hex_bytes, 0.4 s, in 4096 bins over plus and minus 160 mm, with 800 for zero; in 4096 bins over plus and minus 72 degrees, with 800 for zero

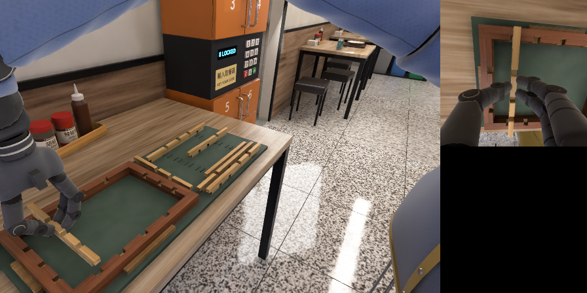R -319 409 373, 4 100 7, 55 -8 83, 6, tips 0 -15 175, 15 14 177, -15 14 177. Base. Camera 489, 2 50 86, 100 -4 0

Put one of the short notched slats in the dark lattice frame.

8037F281E800800800FFF800800800800800800800800800800800800
